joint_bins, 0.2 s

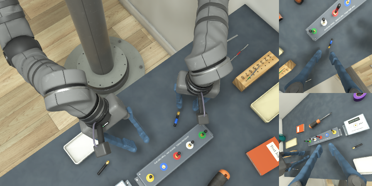R joints 41 6 -13 92 71 -120 65, 677 -107 150, 44 36 -82, 6 -92 -38, 24. L joints 63 10 -53 64 99 -130 50, 639 82 79, 0 0 -100, -61 -79 0, 30. Camera 801 -167 821, -33 18 -93, 48 88 0

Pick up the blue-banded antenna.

125 134 134 130 145 130 105 49 125 123 130 121 121 133 111 62
